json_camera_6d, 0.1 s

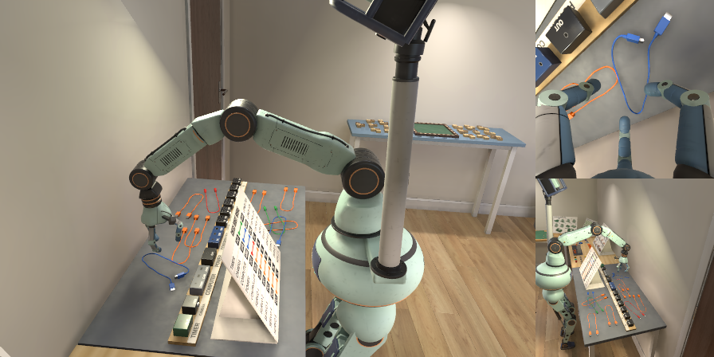R -346 211 1321, 11 89 45, -93 25 -26, 67, tips 0 -47 146, 34 19 141, -34 20 142. Base. Camera 843, 4 -91 -41
{"arm": {"position": [-0.346, 0.211, 1.321], "rotation": [0.339, 0.391, -0.856, -0.934, 0.249, -0.257], "gripper": 0.067, "thumb": [0.000, -0.047, 0.146], "index": [0.034, 0.019, 0.141], "middle": [-0.034, 0.020, 0.142]}, "base": [0.000, 0.000, 0.000]}

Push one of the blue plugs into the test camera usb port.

{"arm": {"position": [-0.326, 0.233, 1.298], "rotation": [0.500, 0.184, -0.846, -0.853, 0.271, -0.445], "gripper": 0.046, "thumb": [0.000, -0.035, 0.136], "index": [0.023, 0.014, 0.132], "middle": [-0.024, 0.014, 0.133]}, "base": [0.000, 0.000, 0.000]}
